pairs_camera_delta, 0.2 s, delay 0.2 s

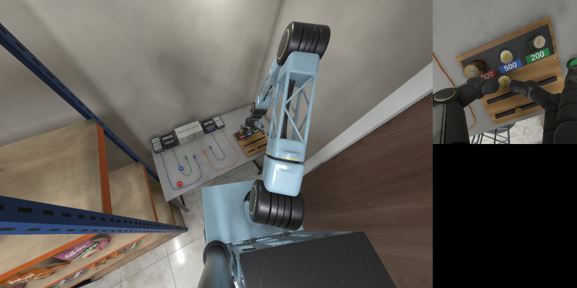R 268 -111 1160, -1 40 92, 100 -2 1, 16, tips 0 -21 158, 30 114 166, 0 17 160, -30 109 169. Base. Camera 1828, 0 -52 -85

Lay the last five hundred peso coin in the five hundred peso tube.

position x=+2 y=-31 z=+32 rotation rx=+1.8 ry=+2.2 rz=+3.6 grip=-15 thumb thumb_x=+0 thumb_y=+3 thumb_z=-1 index index_x=+0 index_y=+1 index_z=-1 middle middle_x=+0 middle_y=-4 middle_z=-2 ring ring_x=+0 ring_y=-3 ring_z=+2 | base forward=+0 left=+0 turn_left=+0.0
